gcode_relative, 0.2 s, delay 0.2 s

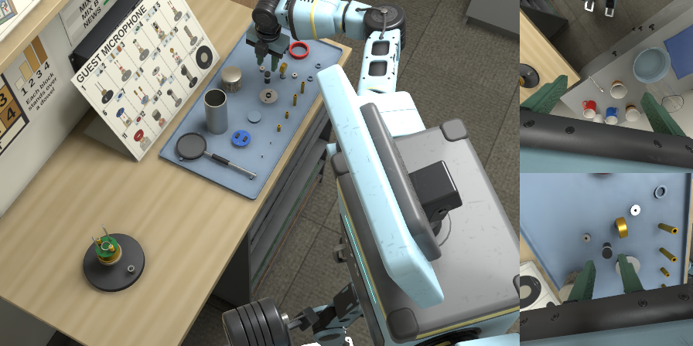R 85 -739 86, 0 0 -100, -72 70 0, 34. L 336 144 454, 0 0 -100, 0 100 0, 110. Base. Camera 388 359 1464, -12 -48 -87, -97 24 1

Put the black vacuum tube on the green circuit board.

T1 G91 G1 X-0.1 Y-0.1 Z-14.7
